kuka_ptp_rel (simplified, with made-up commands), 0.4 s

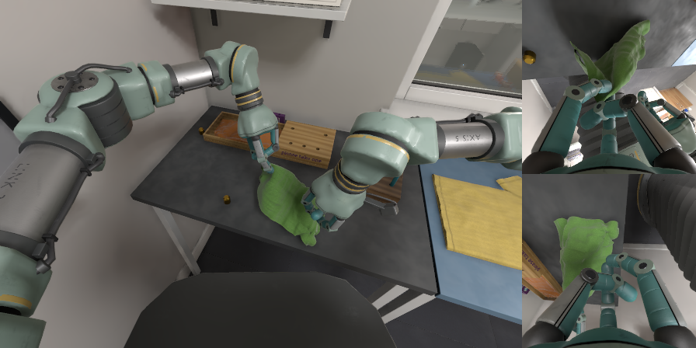R joints 91 42 -89 137 -130 101 116, 380 -131 131, 16 13 -98, -62 78 0, 11, tips 0 28 103, 6 0 144, -6 1 144. L joints 94 9 -96 64 -88 104 -51, 509 -30 155, -37 -29 -88, 37 -92 15, 14, tips 0 -29 101, 6 -1 145, -9 -5 147. Torso joints 291. Base. Head -1 47. Camera 106 -2 565, 68 -1 -74, -1 -100 0

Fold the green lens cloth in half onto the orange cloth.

R: PTP_REL {A1 -0.05, A2 -0.09, A3 -0.03, A4 -0.05, A5 -0.07, A6 0.00, A7 0.04}
R: GRIP(0.0)
R: SET_thumb({thumb_x 0.0, thumb_y -0.1, thumb_z -1.9})
L: PTP_REL {A1 -0.01, A2 0.05, A3 0.03, A4 0.13, A5 0.00, A6 -0.05, A7 0.10}
L: GRIP(0.0)
